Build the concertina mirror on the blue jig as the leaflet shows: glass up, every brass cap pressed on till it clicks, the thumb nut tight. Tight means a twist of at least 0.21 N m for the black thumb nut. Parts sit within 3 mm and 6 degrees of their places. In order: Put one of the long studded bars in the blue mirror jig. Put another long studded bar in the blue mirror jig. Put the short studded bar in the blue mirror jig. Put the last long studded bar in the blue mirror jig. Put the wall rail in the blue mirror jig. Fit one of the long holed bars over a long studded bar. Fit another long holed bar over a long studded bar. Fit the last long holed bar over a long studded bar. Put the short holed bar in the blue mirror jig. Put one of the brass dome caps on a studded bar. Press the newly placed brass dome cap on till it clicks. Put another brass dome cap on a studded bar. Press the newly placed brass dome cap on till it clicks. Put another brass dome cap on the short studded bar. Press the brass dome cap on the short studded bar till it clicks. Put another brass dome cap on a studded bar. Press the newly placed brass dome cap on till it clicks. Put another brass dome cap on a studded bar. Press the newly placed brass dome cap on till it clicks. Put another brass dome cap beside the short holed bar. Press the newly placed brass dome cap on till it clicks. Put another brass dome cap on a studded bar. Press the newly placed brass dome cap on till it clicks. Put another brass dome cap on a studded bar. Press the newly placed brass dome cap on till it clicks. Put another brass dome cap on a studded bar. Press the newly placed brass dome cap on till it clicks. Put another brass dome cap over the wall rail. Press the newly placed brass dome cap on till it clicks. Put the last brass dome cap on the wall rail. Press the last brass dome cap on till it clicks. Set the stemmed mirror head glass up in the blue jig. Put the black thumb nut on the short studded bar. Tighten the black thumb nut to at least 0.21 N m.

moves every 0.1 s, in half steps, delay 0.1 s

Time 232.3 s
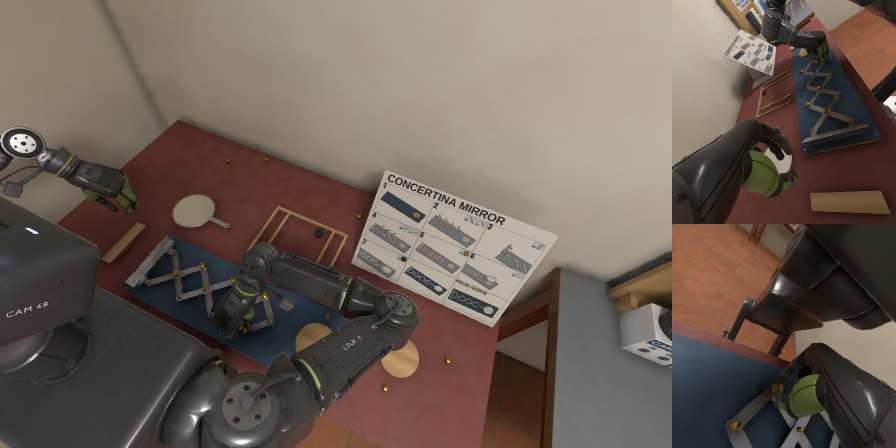C557 R454700302498600498432497426003t515533624i516559626m507544568r490542560l479541554e536652294 L373671368500600500400500508021t515471624i524435625m506434625r490460566l478461560e301619316

hold
R501498498
hold
Rt501502499i500497499
Rt500501500i500499500
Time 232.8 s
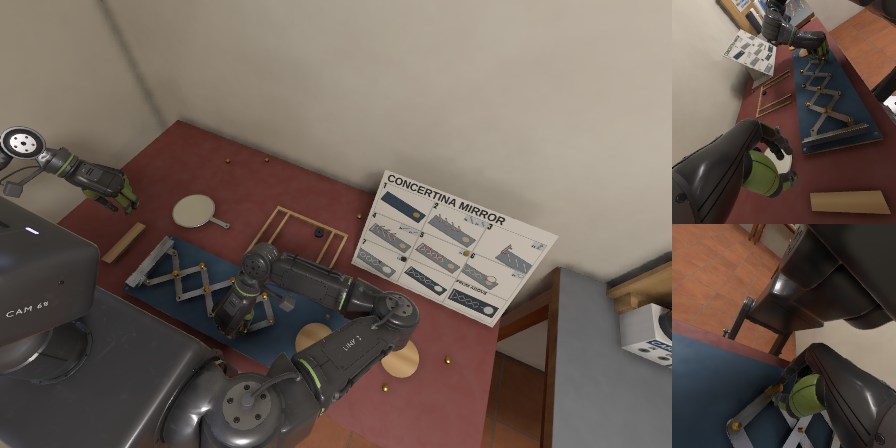C557 R454700302498600498432497426003t515533625i516558626m507544568r490542560l479541554e536652293 L373671368500600500400500508021t515471624i524435625m506434625r490460566l478461560e301619316

Rt500498500i500502500
Rt500496500i500504500
Rt500495500i500505500
Rt500497500i499505500
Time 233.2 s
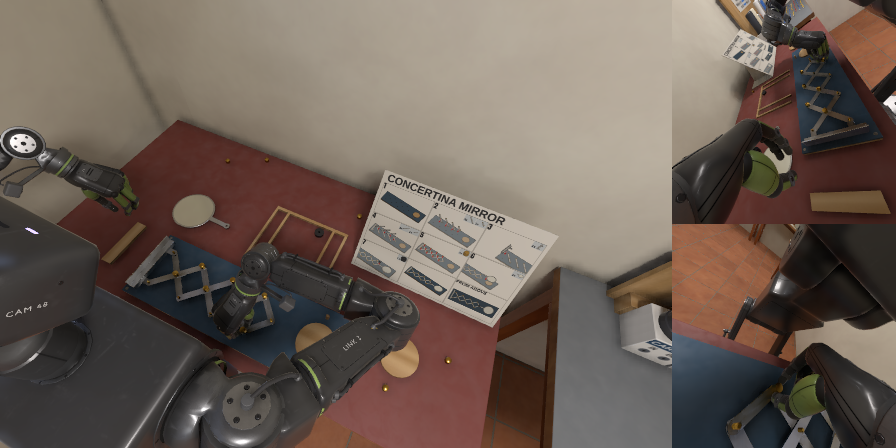C557 R454700302498600498432497426006t515531625i516560626m507544568r490542560l479541554e536652293 L372671368500600500400500508021t515471624i524435625m506434625r490460566l478461560e301619316

Rt500499500m500499503r500500502l500499502
Rt500501500m500499504l500498503
Rm500499504
Rm500500503r500500502l500499503
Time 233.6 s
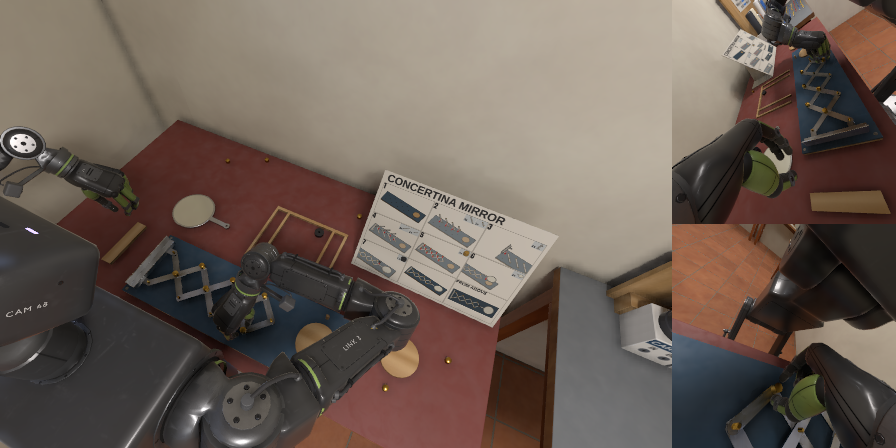C557 R454700302498600498432497426011t515528625i515565626m507544570r490542561l479540556e536652293 L372671368500600500400500508021t515471624i524435625m506434625r490460566l478461560e301619316

R503494499i500499500
R504488501m500500502r500500502
R507482504r500500502l500500501
R512482508
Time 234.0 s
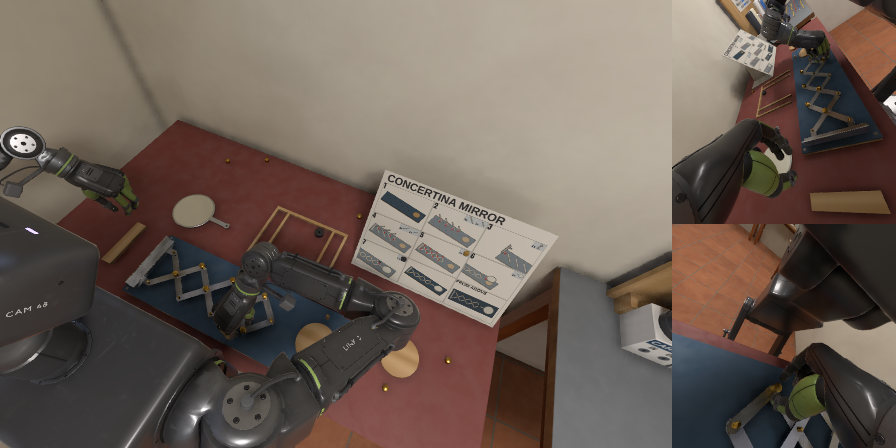C557 R454699302498600498432497426010t515529625i515565626m507543573r490542563l478539558e537652294 L372671368500600500400500508021t515471624i524435625m506434625r490460566l478461560e301619316

R516488514r500499501
R516496514r500499501
R512500508
R506502502r500499501
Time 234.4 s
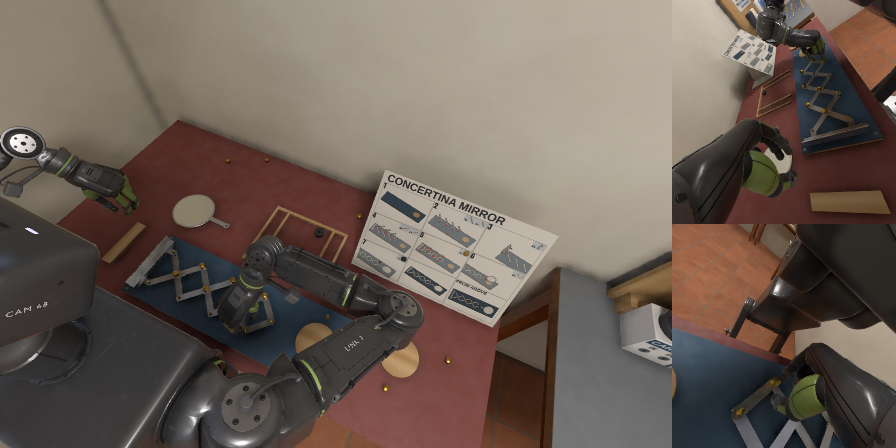C557 R457696305498600498432497426010t515529625i515564626m507543574r490541565l478539559e538650293 L373671368500600500400500508021t515471624i524435625m506434625r490460566l478461560e301619316

R503504499
R501508498i500500499
R501514498
R503520499
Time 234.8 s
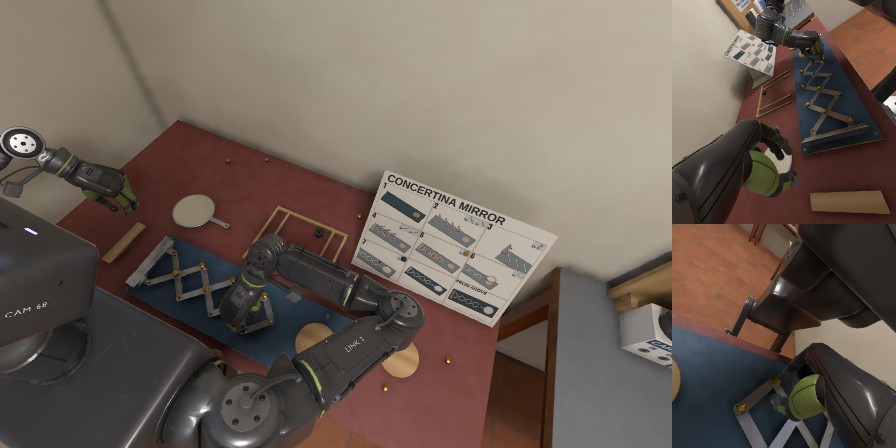C557 R457697305498600497432496426010t515529625i515564626m507543574r490540566l478539559e538650293 L372671368500600500400500508021t515471624i524435625m506434625r490460566l478461560e301619316

R504520499i499500500
Ri499501501
R506518502
Ri499502502
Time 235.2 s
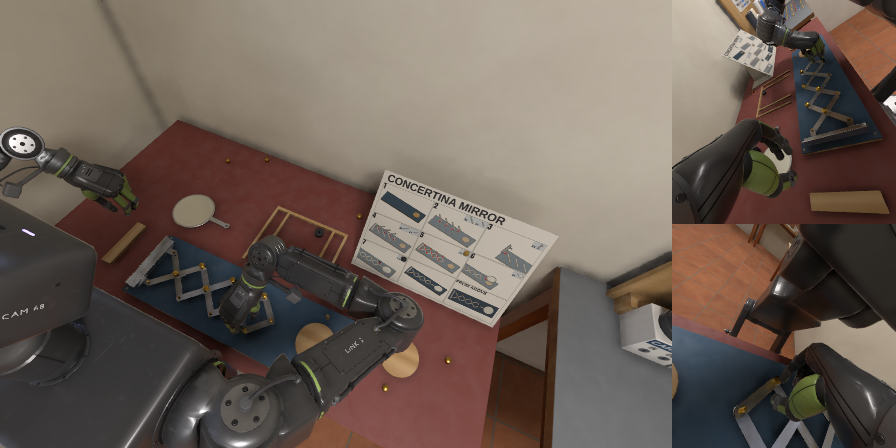C557 R457697305497600497432495426009t515529625i515563624m507543574r490540566l478539559e538651293 L372671368500600500400500508021t515471624i524435625m506434625r490460566l478461560e301619316

hold
R506514502i499503502
R506504502
R506488500503502497500t500497500i499508502
R510470497501506498500i499507501
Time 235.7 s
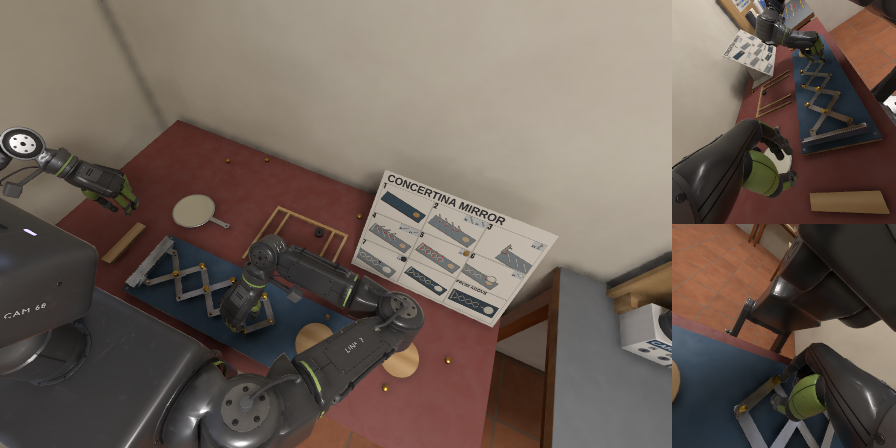C557 R458697305497600497432496427010t515529625i515565626m507543574r490540566l478539559e538650293 L372671368500600500400500508021t515471624i524435625m506434625r490460566l478461560e301619316

R523458489501508498500i500503500
R546460476503512499500i500499499
R571472465502516501500e556464418
R586486460499518502500i500499499
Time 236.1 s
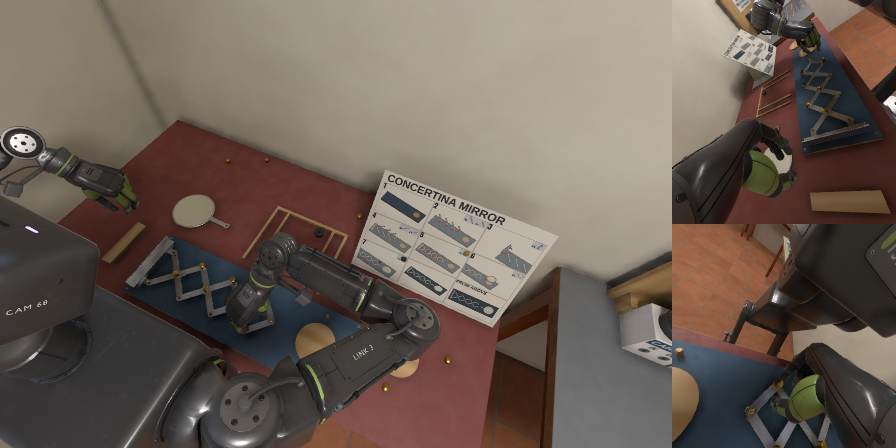C557 R465689302498600498427497432015t515526625i515568626m507543574r490540566l478539559e543646288 L372671368500600500400500508021t515471624i524435625m506434625r490460566l478461560e301619316

R593494458498518499500
R595498456498516499500
R593500458500516500500
R593500458500518500500
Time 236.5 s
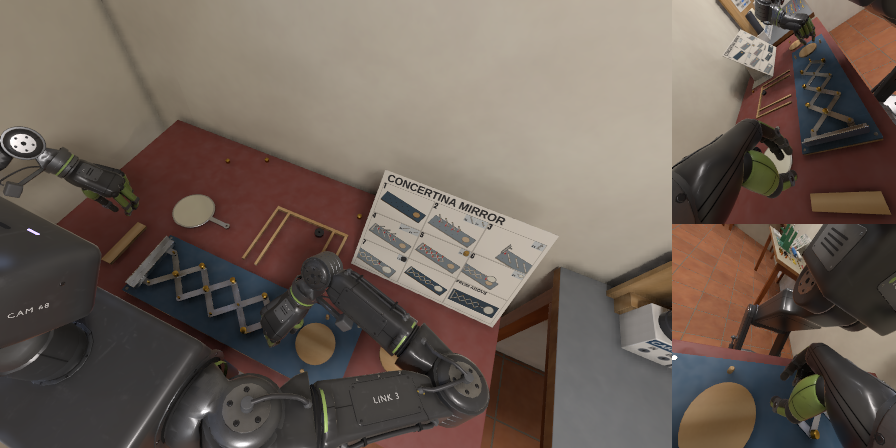C557 R485688294497600498419497442015t515526625i515568625m507543574r490540566l478539559e554639263 L373671368500600500400500508021t515471624i524435625m506434625r490460566l478461560e301619316

R593500458498518499500
R595500458499518497500
R595500458501518498500
R595500458500518500500
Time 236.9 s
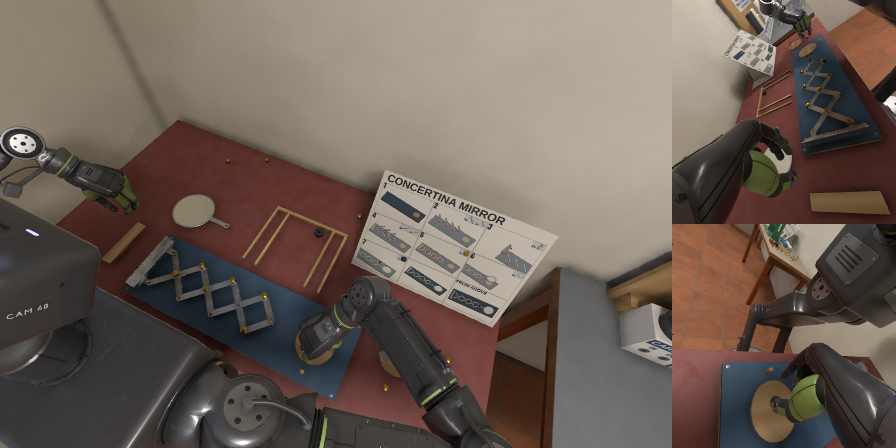C557 R505688285497600499411497454015t515526625i515568625m507543574r490540566l478539559e556629237 L373671368500600500400500508021t515471624i524435625m506434625r490460566l478461560e301619316

R592500460498518499500
R592500460498518499500
R594502460500518500500
R592508460500518500500
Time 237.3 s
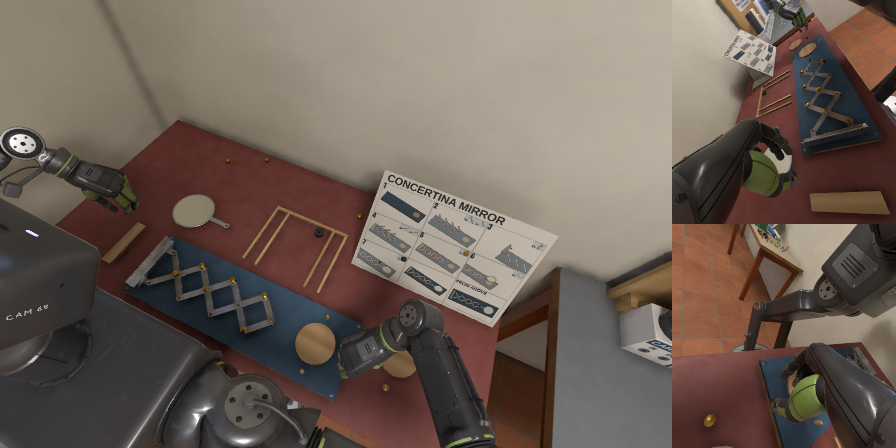C557 R525688276496600499406496466015t515526625i515568625m507543574r490540566l478539559e551621220 L373671368500600500400500508021t515471624i524435625m506434625r490460566l478461560e301619316

R582520465499516497500
R562536473499514497500
R539544484498512499500
R517542493500508500500
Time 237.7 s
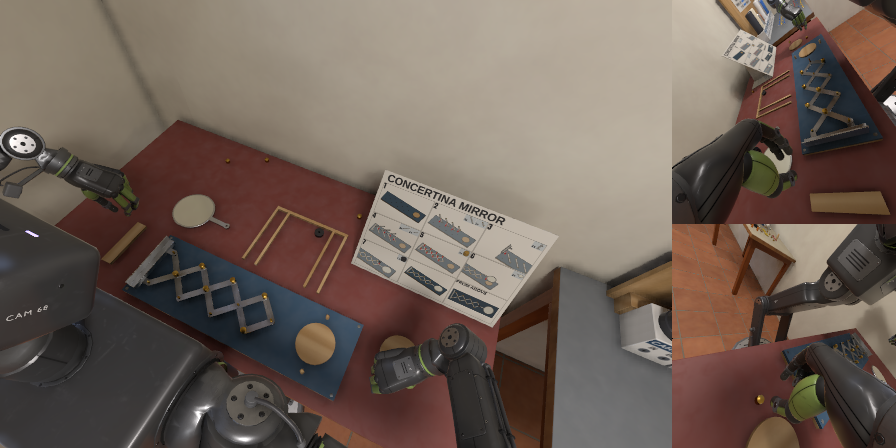C557 R541694269497600499403497478015t515526625i515568625m507543574r490540566l478539559e549617215 L373671368500600500400500508021t515471624i524435625m506434625r490460566l478461560e301619316

R505532498501504498500
R500516500
hold
hold
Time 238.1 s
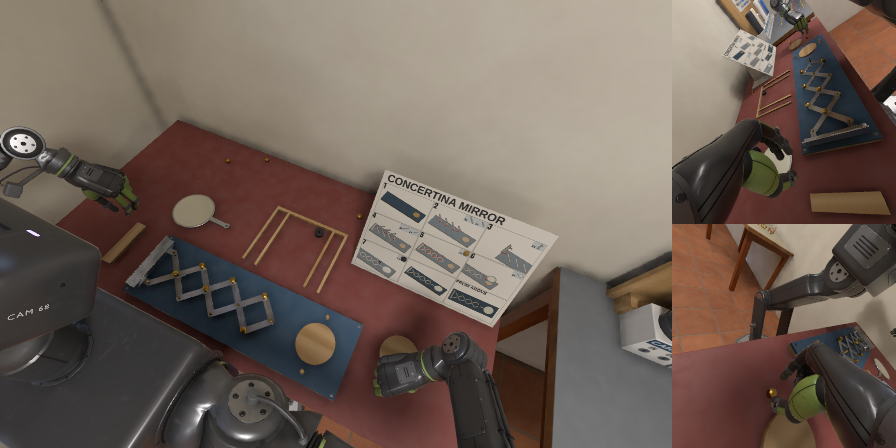C557 R542700269497600499402497481015t515526625i515568625m507543574r490540566l478539559e549618216 L373671368500600500400500508021t515471624i524435625m506434625r490460566l478461560e301619316

hold
hold
hold
R499498502
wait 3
R499506502
R499518504
